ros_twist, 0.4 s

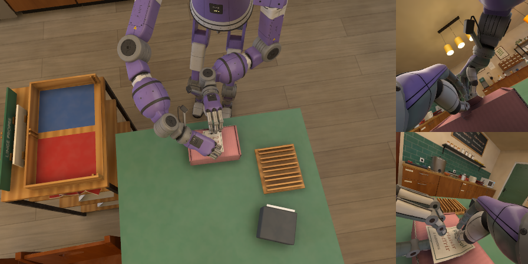R 563 101 927, -14 44 -89, 41 84 35, 5, tips 16 36 125, 21 56 126, 4 56 125, -13 57 122. L 499 74 938, 83 27 -49, -45 -21 -87, 17, tips 15 -30 125, 21 -62 125, 4 -62 125, -13 -63 122. Base. Camera 888 125 2005, -33 -9 -94, -20 98 -2

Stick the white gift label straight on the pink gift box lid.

right_twist: {linear: {x: 0.000, y: 0.000, z: 0.000}, angular: {x: 0.00, y: 0.00, z: 0.00}}
right_gripper: {position: 0.018}
right_thumb: {thumb_x: -0.003, thumb_y: 0.002, thumb_z: -0.002}
right_index: {index_x: 0.000, index_y: 0.000, index_z: 0.000}
right_middle: {middle_x: 0.000, middle_y: 0.000, middle_z: 0.000}
right_ring: {ring_x: 0.000, ring_y: 0.000, ring_z: 0.000}
left_twist: {linear: {x: -0.042, y: -0.016, z: 0.017}, angular: {x: 0.00, y: 0.00, z: 0.00}}
left_gripper: {position: 0.015}
left_thumb: {thumb_x: 0.000, thumb_y: 0.000, thumb_z: 0.000}
left_index: {index_x: 0.000, index_y: 0.000, index_z: 0.000}
left_middle: {middle_x: 0.000, middle_y: 0.000, middle_z: 0.000}
left_ring: {ring_x: 0.000, ring_y: 0.000, ring_z: 0.000}
cmd_vel: {linear: {x: 0.000, y: 0.000}, angular: {z: 0.000}}
